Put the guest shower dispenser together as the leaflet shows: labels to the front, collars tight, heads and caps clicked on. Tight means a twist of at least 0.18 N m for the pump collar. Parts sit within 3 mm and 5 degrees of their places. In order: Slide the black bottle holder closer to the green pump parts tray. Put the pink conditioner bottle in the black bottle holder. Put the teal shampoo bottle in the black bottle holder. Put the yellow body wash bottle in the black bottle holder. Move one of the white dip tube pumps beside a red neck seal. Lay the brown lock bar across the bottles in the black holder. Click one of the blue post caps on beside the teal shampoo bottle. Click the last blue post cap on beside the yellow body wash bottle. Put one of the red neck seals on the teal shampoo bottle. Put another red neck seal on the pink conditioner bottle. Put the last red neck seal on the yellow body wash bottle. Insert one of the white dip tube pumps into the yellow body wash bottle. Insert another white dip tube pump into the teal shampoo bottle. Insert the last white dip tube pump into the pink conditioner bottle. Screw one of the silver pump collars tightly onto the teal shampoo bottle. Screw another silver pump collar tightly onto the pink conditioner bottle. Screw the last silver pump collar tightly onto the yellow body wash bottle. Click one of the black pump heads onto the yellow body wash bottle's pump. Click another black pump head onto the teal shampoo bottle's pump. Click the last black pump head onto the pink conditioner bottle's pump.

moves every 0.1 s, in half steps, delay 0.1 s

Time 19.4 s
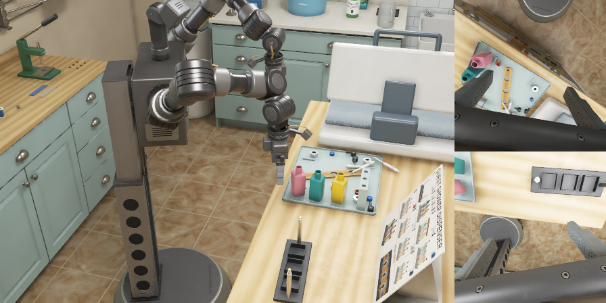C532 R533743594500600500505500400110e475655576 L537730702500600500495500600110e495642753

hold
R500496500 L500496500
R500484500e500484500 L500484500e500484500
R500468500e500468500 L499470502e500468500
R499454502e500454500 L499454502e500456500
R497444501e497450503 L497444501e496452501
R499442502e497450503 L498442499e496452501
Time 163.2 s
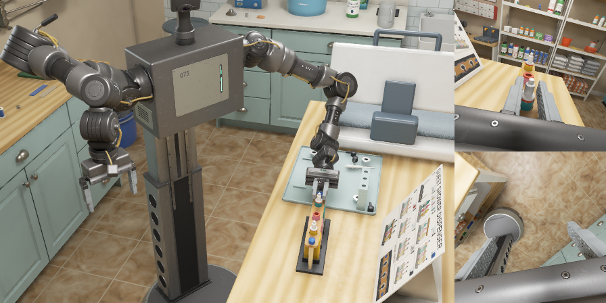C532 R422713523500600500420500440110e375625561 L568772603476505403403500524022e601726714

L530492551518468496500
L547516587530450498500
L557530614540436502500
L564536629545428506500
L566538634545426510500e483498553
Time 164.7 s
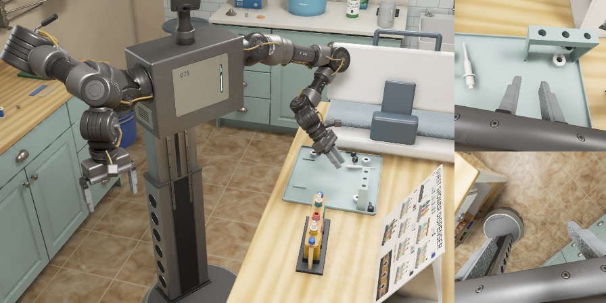C532 R422713522500600500420500440110e375625561 L600788671557576469454499411029e599710743

L506506530504486508500e511432510
L501510528503488510500e509452503
L505510534505486508500e513460494
L506510532505486508500e515474482
L509508533505486508500e514482478
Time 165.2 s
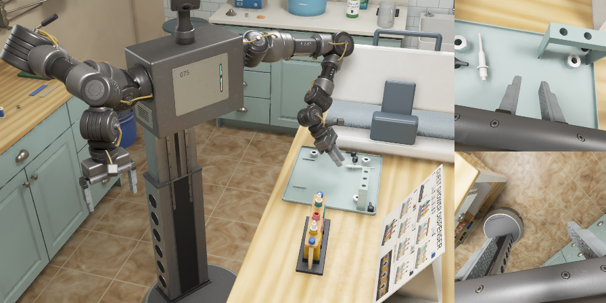C532 R422713523500600500420500440110e375625561 L602790677556580477463499407029e602698743

L513512545505478515500
L523518572507464522500
L529524591507454528500
L525528577506462524500
L519526547505476517500
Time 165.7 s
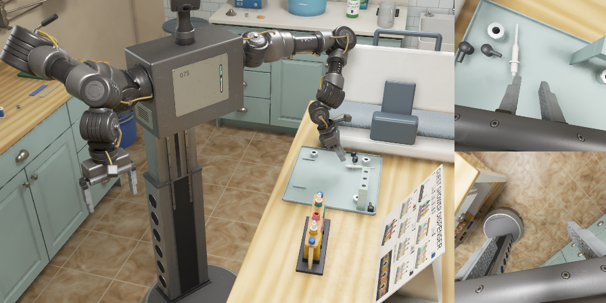C532 R422713523500600500420500440110e375625561 L607794693545589495490499400029e602694744

L511520521503488510500
L507514511502492505500
L503508503
hold
hold
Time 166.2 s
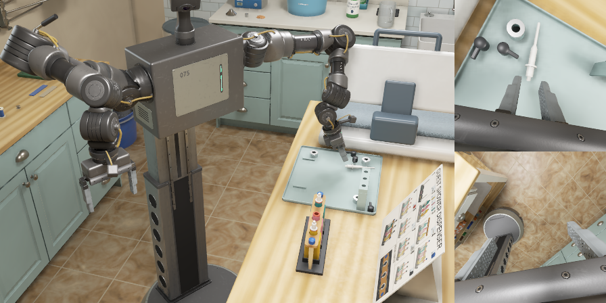C532 R422713522500600500420500440110e375625561 L609797696542591499497500400029e602694744

hold
L506518502500498500500
L513536500
L515544499500498500500
L516538497
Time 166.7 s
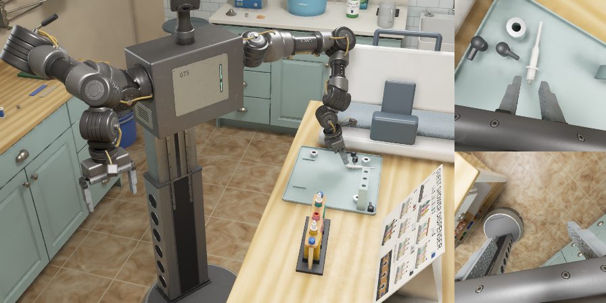C532 R422713523500600500420500440110e375625561 L611803696542591500498501400029e603696742

L513534498
L511528500
L506516500
hold
L500500500
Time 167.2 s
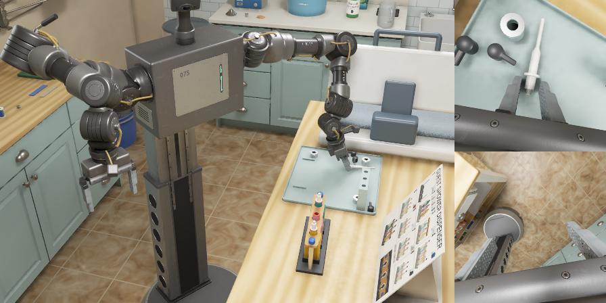C532 R422713523500600500420500440110e375625561 L613808696542591500498500400029e603699740

L500500500498498499472
hold
L500500500500500500500
L500498500
hold
hold
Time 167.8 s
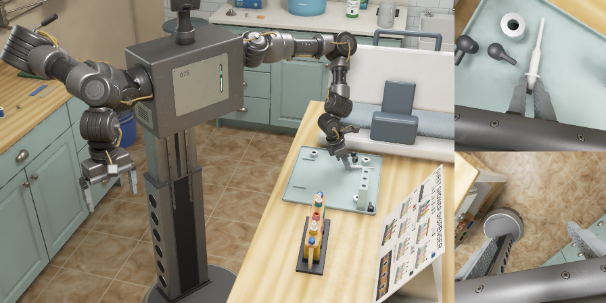C532 R422713523500600500420500440110e375625561 L613808696542591499498500400013e603699740

L500500500
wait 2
L499484497499500502500
L498464489501498504500
L494442464499494515500
L490428439499490527500
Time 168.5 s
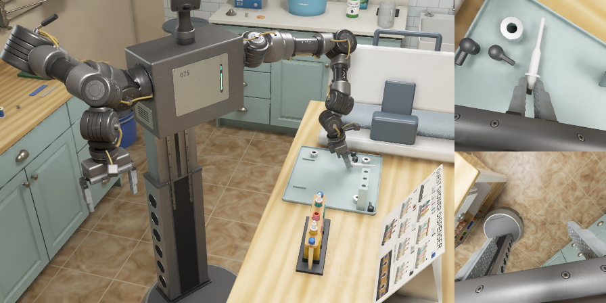C532 R422712523500600500420500440110e375625561 L613802693538593499500499400013e603696740

L488416421500486536500e523470447
L488408410501484539500e528466436
L487404406500484540500e526464435
L485404405498484542500e521466435
Re502498501 L483402405495484543500e519454435
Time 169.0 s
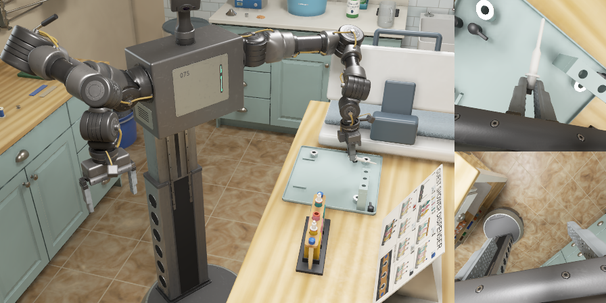C532 R422713522500600500420500440110e375625561 L610780672506600500512499401013e609688727

Re502498501 L481402404493484542500e517438430
L478408401494486540500e512434426
L472414396492486540500e508448426
L460430394490484541500e504472431
L450446392488484540500e503488439
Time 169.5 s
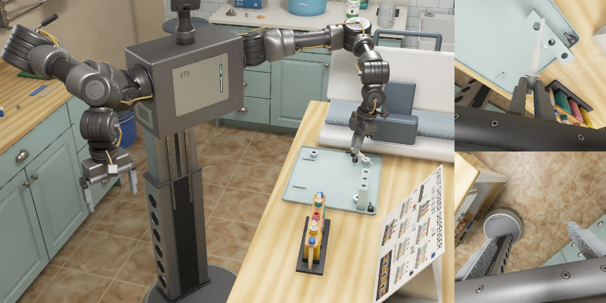C532 R422713523500600500420500440110e375625561 L603758647472596493526500403013e611676710

L438462388488484540500
L428474387486486540500
L421482384486484540500
L419484383484484539500
L419484382482484538500
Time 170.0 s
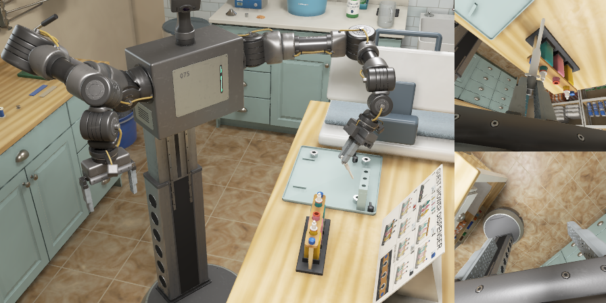C532 R422713523500600500420500440110e375625561 L585751619444580478538501408013e612680695

L418484379480484537500
L421484382481484536500
L424484387481484536500
L442488413483486528500
L462492441489490519500
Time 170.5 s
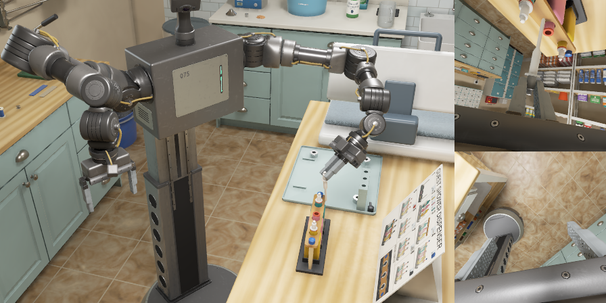C532 R422713522500600500420500440110e375625561 L566747590427555459549500413013e609695683

L480494467492494510500
L486496480495496507500
hold
hold
L501500498
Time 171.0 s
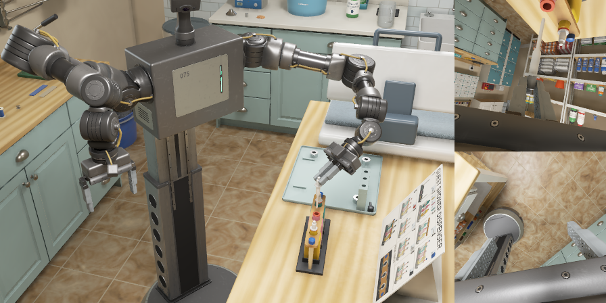C532 R422713523500600500420500440110e375625561 L563746586426550456551501414013e609698681

hold
hold
L500520500
L498540499498500499500
L497556501
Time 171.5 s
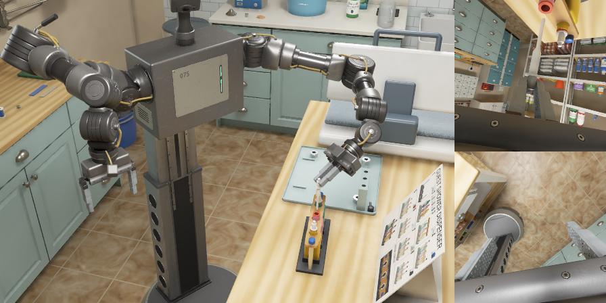C532 R422713523500600500420500440110e375625561 L563750586426550456551500414013e608700680

L500558500
L500560500
L500560500
L499562502
L500560500
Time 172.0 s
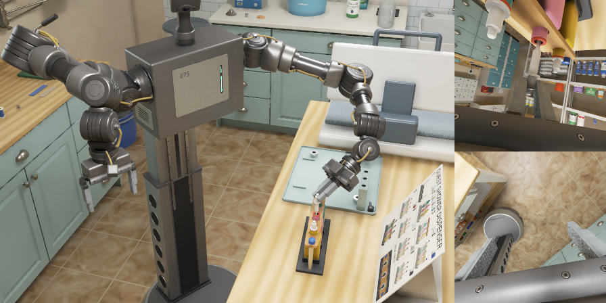C532 R422713523500600500420500440110e375625561 L563765586426550456551500414013e606708678

L500554500
L500548500e491516488
L499530502
hold
hold
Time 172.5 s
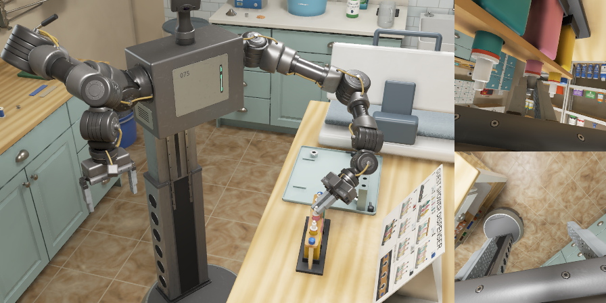C532 R422713523500600500420500440110e375625561 L563774586426550455551500414013e604712676

L500502500
hold
L500502500500500500514
L500502500500500500509
hold
hold
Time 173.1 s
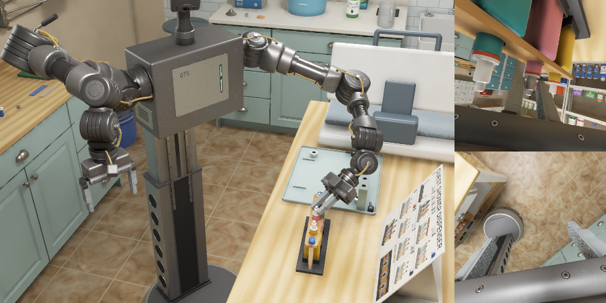C532 R422713523500600500420500440110e375625561 L563775586426550455551500414022e604712676

L499488502
L501472504
L511460523500500500528
L521462552
L537468586
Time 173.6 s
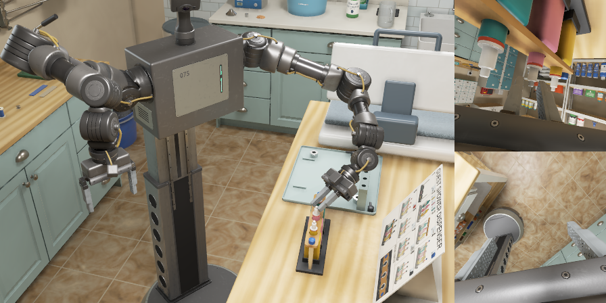C532 R422713522500600500420500440110e375625561 L564769588426550455552500414022e607708682

L545470610500500500500
L551470623
L551470625
L550472622
L550472622
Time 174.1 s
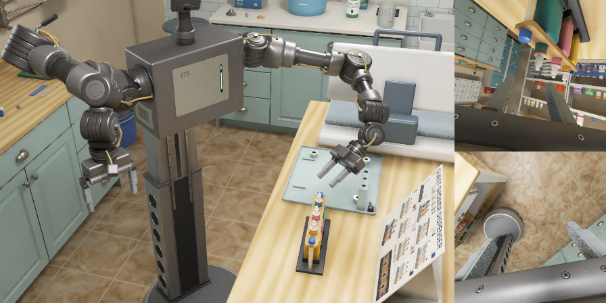C532 R422712523500600500420500440110e375625561 L576762616426551455552499415050e610700710

L547474623503502499500e491456597
L544480624503502497500e487454589
L536492624505500491500e481460589
L527508625510500484500
L513528624515500476500
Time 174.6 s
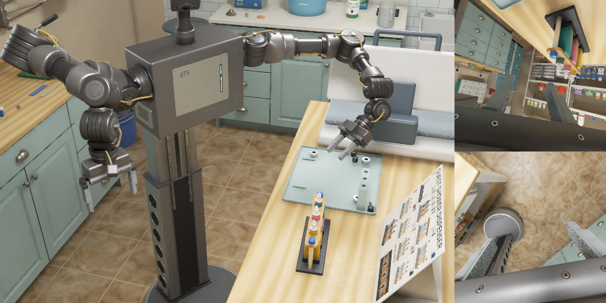C532 R422713523500600500420500440110e375625561 L587758647429555456552499415050e607691734

L500546623522500468500
L491560626527500461500
L487568625528500457500
L486570627529500455500
L486568627529500455500
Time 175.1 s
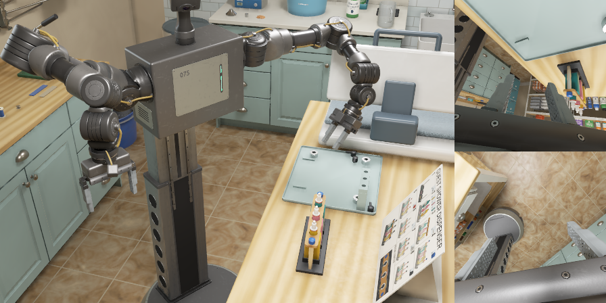C532 R422713523500600500420500440110e375625561 L586771678450581469553500415050e597687754

L488566627529498455500
L488566627529498455500
L489564624528498457500
L489560619528498457500e469490538
L491552595521498465500e478498526
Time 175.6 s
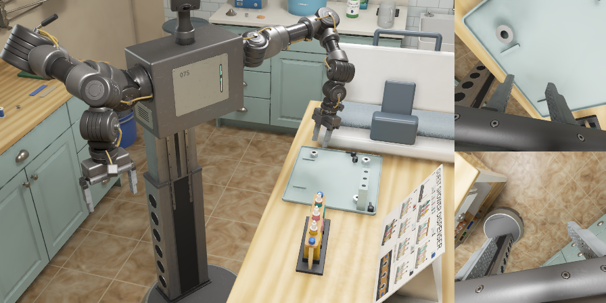C532 R422713523500600500420500440110e375625561 L583787709485598491554500416050e588683766

L496540558514500478500
L498528529508500490500
L500520513504500495500
L500512506
hold
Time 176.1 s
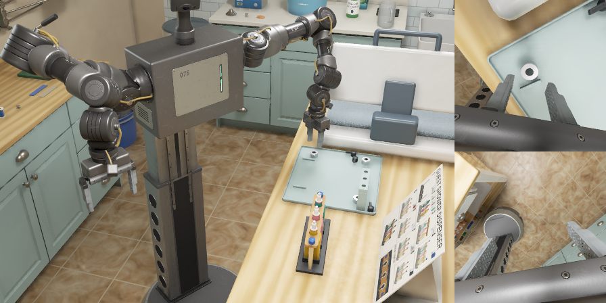C532 R422713523500600500420500440110e375625561 L582796721500600500554500416050e587684767

hold
hold
L500520500
L502540501
L503548499
